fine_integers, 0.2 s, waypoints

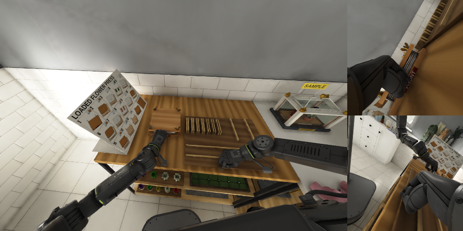R 289 -279 830, -11 23 -97, 26 95 19, 0, tips 18 37 67, 14 41 105, 5 36 63, -9 34 55, -19 33 50. L 513 -23 838, 65 -10 -75, -57 58 -58, 0, tips 17 -37 68, 15 -37 104, 5 -36 62, -9 -34 56, -19 -33 51. Base. Head -10 46. Camera 127 -14 1394, 69 -12 -71, -17 -99 0
28928,-27912,83046,-3694,-29583,-3206,0,1783,3746,6718,1449,4059,10475,544,3611,6259,-857,3379,5520,-1861,3291,5010,51317,-2289,83772,-10966,22419,-5342,0,1729,-3718,6789,1491,-3742,10360,490,-3619,6160,-874,-3383,5564,-1872,-3259,5063,0,0,0,-1709,7983

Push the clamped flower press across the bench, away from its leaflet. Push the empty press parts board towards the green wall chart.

31015,-28844,83009,-3848,-29658,-3286,0,1781,3752,6718,1401,4043,10430,525,3692,6340,-856,3380,5512,-1857,3297,5010,53953,-2908,83444,-11038,22493,-5234,52,1727,-3727,6795,1391,-4142,10460,476,-3680,6300,-874,-3384,5555,-1937,-3233,5151,3,-1,1,-1595,7976
